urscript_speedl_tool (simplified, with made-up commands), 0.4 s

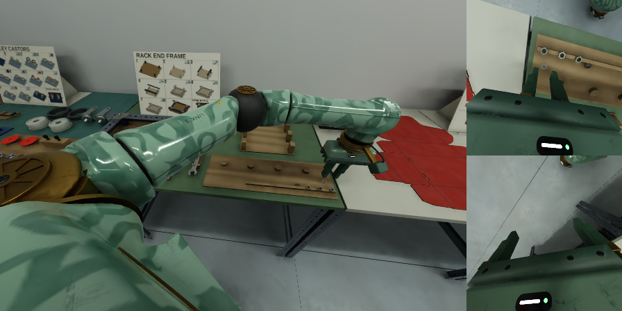R 487 240 -225, 1 100 0, -74 1 67, 110. L 312 399 305, 0 100 0, -99 0 11, 24. Base. Head 42 46. Camera 448, 0 72 70, 100 0 0

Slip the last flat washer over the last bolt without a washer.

right: speedl(in_tool([0.000, 0.000, 0.000, 0.00, 0.00, 0.00]), a=5)
right: rq_move(0)
left: speedl(in_tool([-0.001, 0.000, 0.011, 0.00, 0.00, 0.00]), a=5)
left: rq_move(198)
set_base([0.000, 0.000, 0.000])
set_head([0.00, 0.00])
